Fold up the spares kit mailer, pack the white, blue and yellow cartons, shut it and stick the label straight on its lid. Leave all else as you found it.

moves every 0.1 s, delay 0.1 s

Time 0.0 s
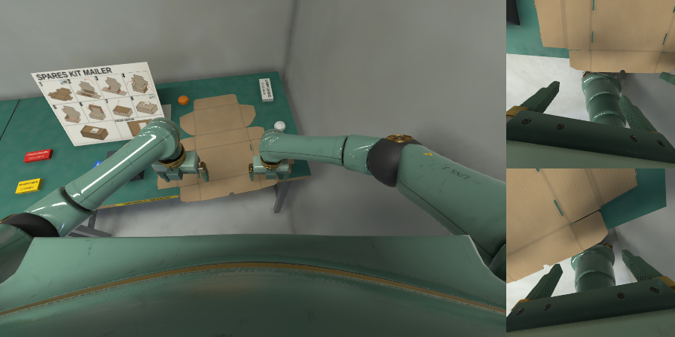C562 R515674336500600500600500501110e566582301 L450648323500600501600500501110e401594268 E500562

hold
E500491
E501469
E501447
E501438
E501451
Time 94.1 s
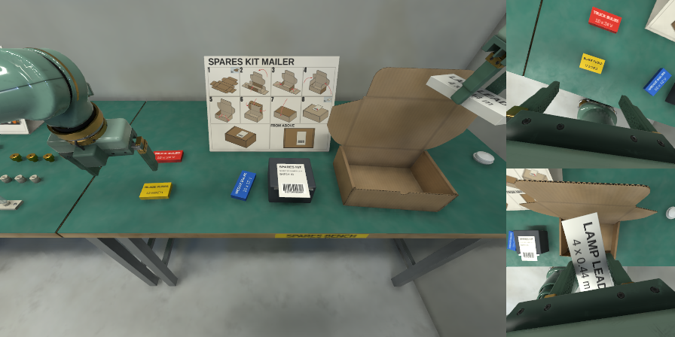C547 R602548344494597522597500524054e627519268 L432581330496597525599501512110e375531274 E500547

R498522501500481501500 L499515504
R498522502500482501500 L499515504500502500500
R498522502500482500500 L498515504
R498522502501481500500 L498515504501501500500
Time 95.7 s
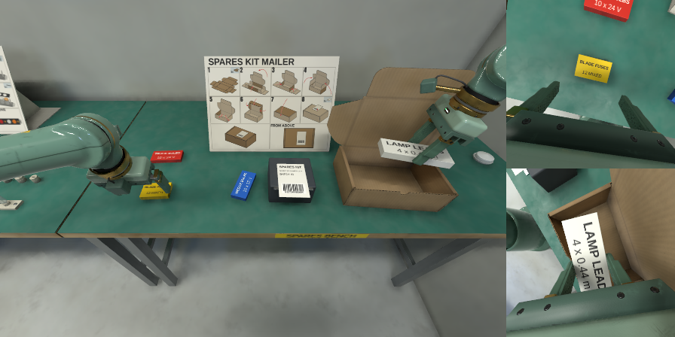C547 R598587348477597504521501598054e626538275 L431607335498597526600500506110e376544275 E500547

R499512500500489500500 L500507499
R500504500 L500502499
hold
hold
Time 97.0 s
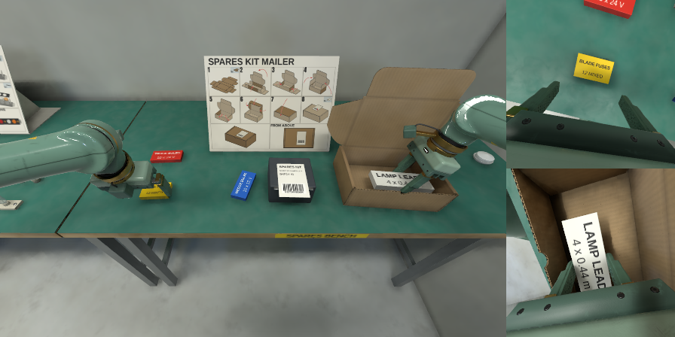C547 R603613346477597501508501600054e625548275 L431609335498596526600500506110e376545275 E500547

R502520499
R500511499
hold
hold
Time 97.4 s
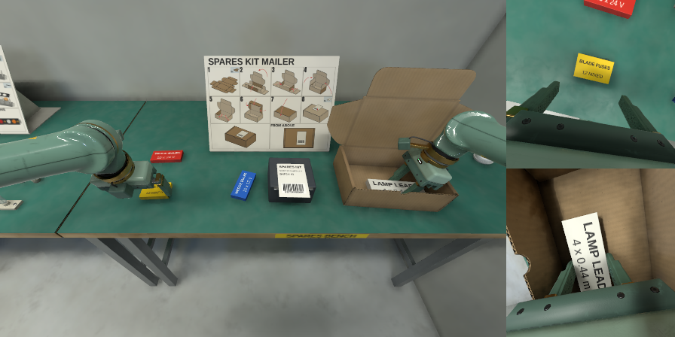C547 R604620346477597501508500600054e624551275 L431609335498597526600500506110e376545275 E500547

hold
hold
R499499500500500500511
hold
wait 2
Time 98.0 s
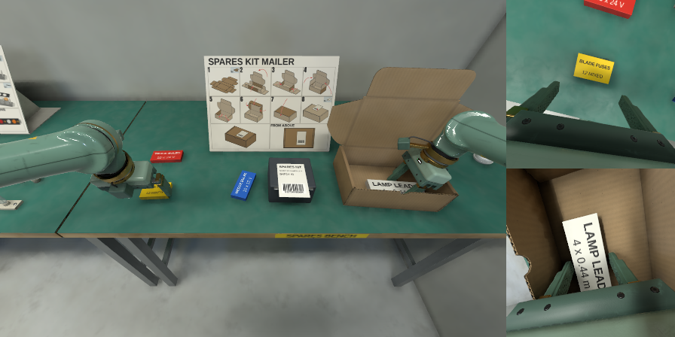C547 R604620346477597502508500600065e624551275 L431609335498597526600500506110e376545275 E500547

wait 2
R499481500
R497462501
R492450503
R486450504e500478504
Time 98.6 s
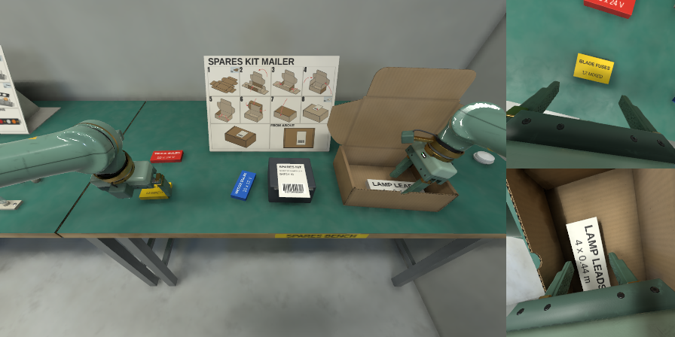C547 R603613346477597502508500600065e625549274 L431609335498597526600500506110e376545275 E500547

R477457504500502500500
R469468503500506500500
R459483501500511500500
R450495500501514501517
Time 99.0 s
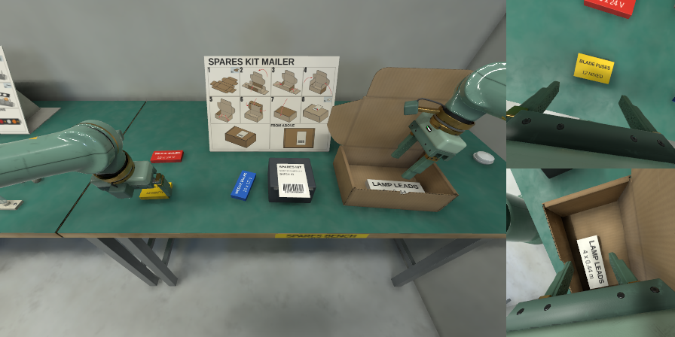C547 R594595348478597503512500599065e625541276 L431610335498597526600500506110e376545275 E500547

R446501500501516501500
R446501499501517501500
R446500499502518501500
R447501498502518501500
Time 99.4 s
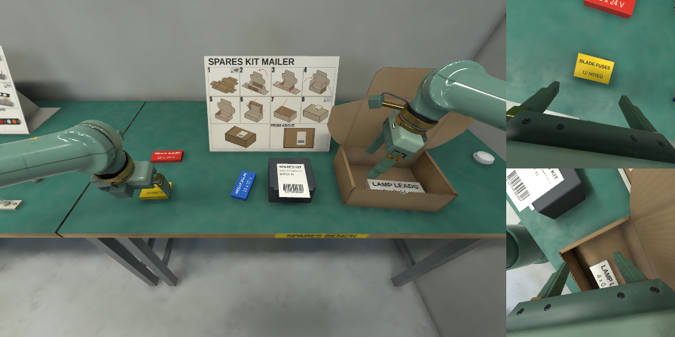C547 R573594348478597509534499594082e621541281 L431610335498597526600500506110e376545275 E500547

R448501498501519502500
R449501498501519502500e479494521
R451501498501519501500
R452500498502519501500
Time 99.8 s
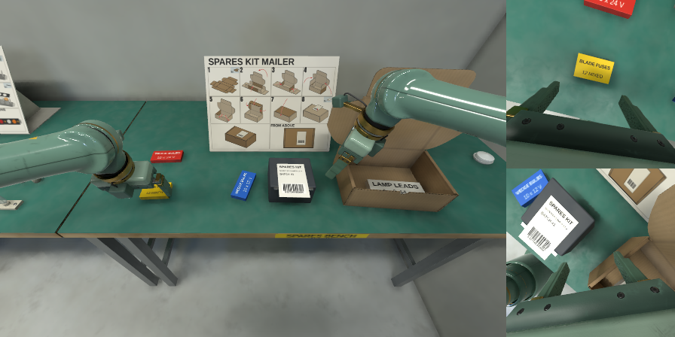C547 R551595347480597517558498581082e614540288 L431610335498597526600500506110e376545275 E500547

R454500498502519501500
R457500498502519501500
R460501497501519501500
R461501497501519501500
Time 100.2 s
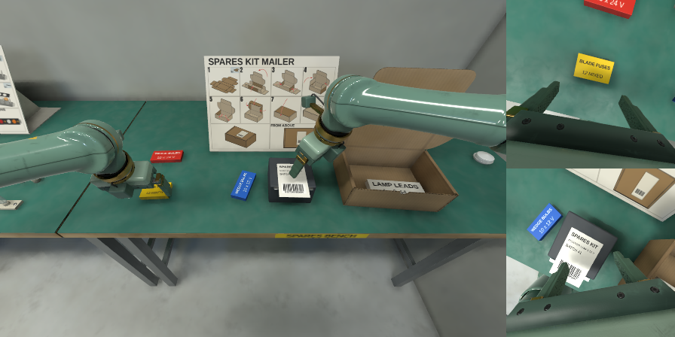C547 R532595347485596524578497562082e602537298 L431609335498597526600500506110e376545275 E500547

R463501497502519501500
R464501497502518501500
R466501496501518501500
R468500497501519501500
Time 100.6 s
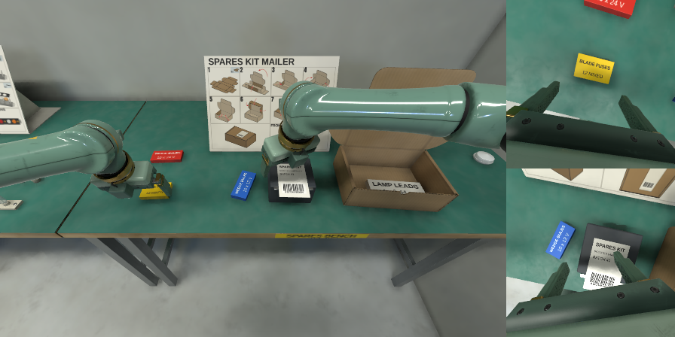C547 R516596346491595528592497539082e587534304 L431609335498597526600500506110e376545275 E500547

R471500496502519501500
R473501496502519501500
R475501496502519501500
R477501496502519502500
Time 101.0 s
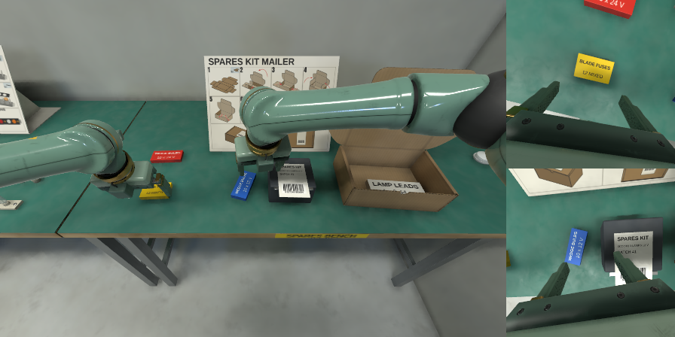C547 R503597344499595532599497512082e572531308 L431609335498597526600500506110e376545275 E500547

R479501496502519501500
R481501496501518501500
R483504495501517501500
R486509496501515501500
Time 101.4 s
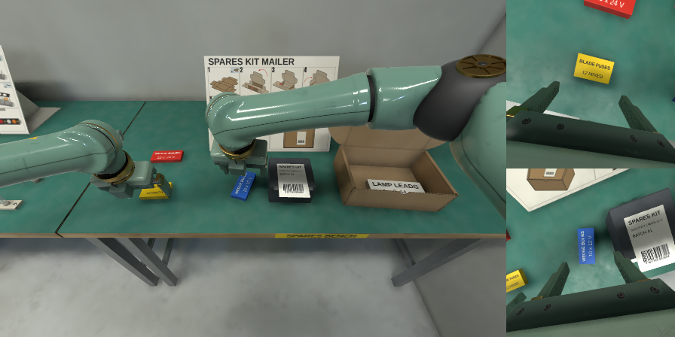C547 R494598343506594533599499484082e559529309 L431609335498597526600500506110e376545275 E500547

R492523497501509501500
R498534499
R501526499
hold
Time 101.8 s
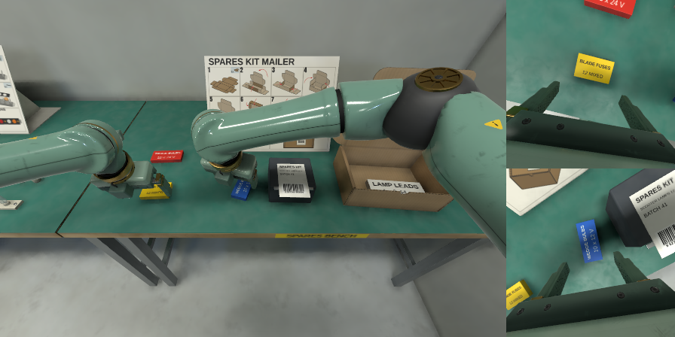C547 R490607342510594533595500470082e552533308 L431610335498597526600500506110e376545275 E500547

hold
hold
R503505511500499500500
R506512521
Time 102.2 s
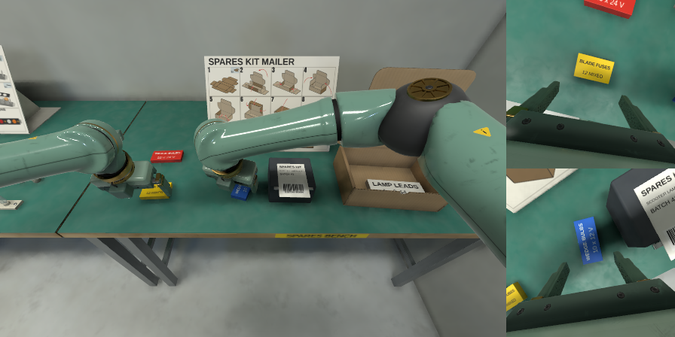C547 R491609342510594533595500470082e552535309 L431609335498596526600500506110e376545275 E500547

R506517521500499500500
R504518513
R501518506
R500517501
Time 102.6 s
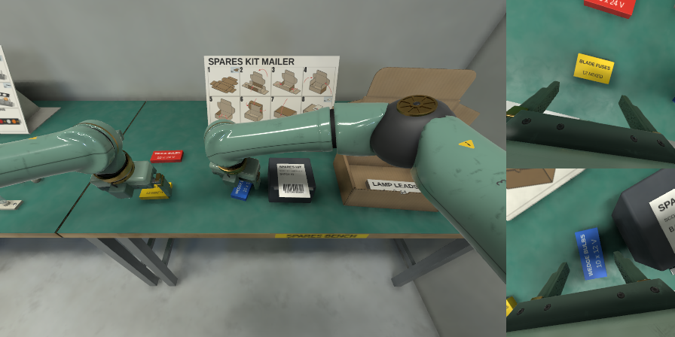C547 R492615349510594532596500472082e552541308 L431610335498597526600500506110e376545275 E500547

R500511500
hold
hold
R501499499500500500460
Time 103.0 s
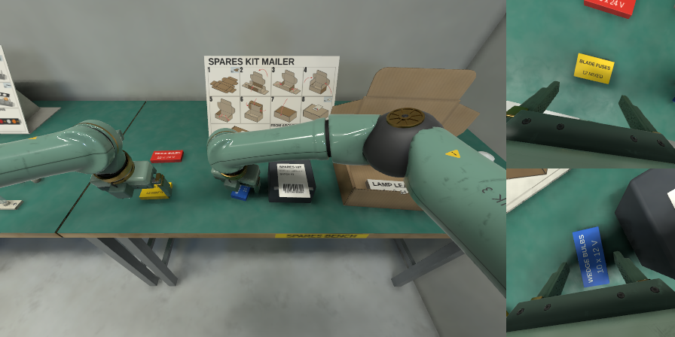C547 R492620350509594533596500472082e551544308 L431609335498597526600500506110e376545275 E500547

R500499499500500500460
R500499499500500500460
R500500499500500500460
R500500500500500500490
